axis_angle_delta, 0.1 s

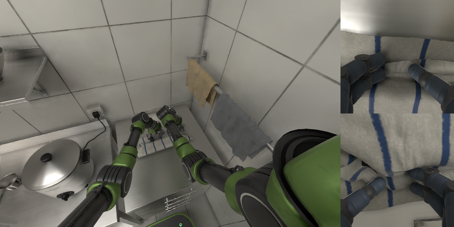R 623 -251 292, -1 0 -100, 0 100 0, 29, tips 0 -23 145, 12 22 146, -12 23 147. L 624 -111 292, 0 0 -100, 0 -100 0, 28, tips 0 23 145, 12 -23 147, -12 -22 147. Base. Head -20 48. Camera 110 -28 1115, 63 -23 -75, -34 -94 0

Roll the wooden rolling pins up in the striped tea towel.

right position: -1.0 0.0 -0.2; gripper: 3.0; thumb: 0.0 -0.1 0.0; index: 0.0 0.2 0.0; middle: 0.0 0.0 0.0
left position: -1.0 0.0 -0.2; rotation: -0.42 -0.87 0.25 0.1; gripper: 3.0; thumb: 0.0 0.1 0.0; index: 0.0 0.0 0.0; middle: 0.0 -0.1 0.0
base: 0.0 0.0 0.0
